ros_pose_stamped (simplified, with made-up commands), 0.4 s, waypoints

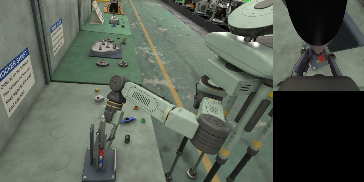R 746 70 118, 35 46 -82, 79 -61 0, 31. Base. Camera 833 528 689, -33 -77 -55, -94 31 13
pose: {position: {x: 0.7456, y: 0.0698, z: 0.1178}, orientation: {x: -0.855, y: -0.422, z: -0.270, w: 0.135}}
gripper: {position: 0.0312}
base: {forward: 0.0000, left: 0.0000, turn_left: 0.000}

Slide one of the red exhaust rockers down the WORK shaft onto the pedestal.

pose: {position: {x: 0.7455, y: 0.0697, z: 0.1185}, orientation: {x: -0.855, y: -0.422, z: -0.271, w: 0.135}}
gripper: {position: 0.0462}
